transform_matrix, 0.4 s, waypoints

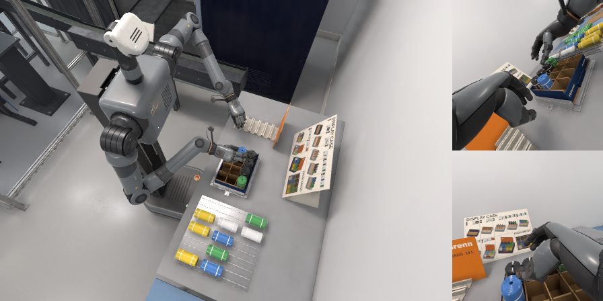R 469 40 166, 63 50 -59, 76 -57 33, 51, tips 17 13 124, 27 80 124, 6 80 125, -13 40 66. L 414 228 129, 30 -30 -91, -65 63 -42, 20, tips 17 -29 123, 25 -65 124, 6 -65 124, -13 -40 66. Base. Camera 535 -560 1275, -11 47 -88, 97 26 2
right matrix: 0.172 0.756 0.631 0.469 0.653 -0.567 0.502 0.040 0.737 0.325 -0.592 0.166; gripper: 0.051; thumb: 0.017 0.013 0.124; index: 0.027 0.080 0.124; middle: 0.006 0.080 0.125; ring: -0.013 0.040 0.066
left matrix: -0.698 -0.649 0.303 0.414 -0.716 0.632 -0.296 0.228 0.001 -0.423 -0.906 0.129; gripper: 0.020; thumb: 0.017 -0.029 0.123; index: 0.025 -0.065 0.124; middle: 0.006 -0.065 0.124; ring: -0.013 -0.040 0.066
base: 0.000 0.000 0.000

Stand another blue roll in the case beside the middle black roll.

right matrix: -0.129 0.725 0.677 0.465 0.867 -0.249 0.432 -0.042 0.481 0.643 -0.596 0.188; index: 0.026 0.080 0.124; ring: -0.013 0.041 0.066
left matrix: -0.698 -0.649 0.303 0.414 -0.716 0.633 -0.295 0.228 0.000 -0.423 -0.906 0.129; ring: -0.013 -0.041 0.066
